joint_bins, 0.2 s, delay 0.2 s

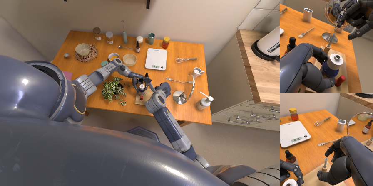R joints -40 3 -14 94 -42 -71 105, 425 44 156, 34 39 -86, 80 -60 4, 26, tips 15 19 124, 15 75 126, 6 43 74, -10 40 66, -22 39 60. L joints 42 39 -71 34 108 -82 -54, 414 141 74, -60 -57 -56, -69 73 0, 37, tips 15 -19 124, 24 -71 125, 6 -71 125, -10 -43 56, -22 -42 50. Torso joints 695. Base. Head 22 66. Camera 88 24 783, 38 15 -91, 38 -93 0

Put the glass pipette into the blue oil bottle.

131 119 131 130 119 140 149 70 128 128 128 128 128 128 128 128 128 128 128 128 128 128 128 128 128 128 128 128 128 128 60 128 128 128 128 128 128 128 128 128 128 128 128 128 128 128 128 128 128 128 128 128
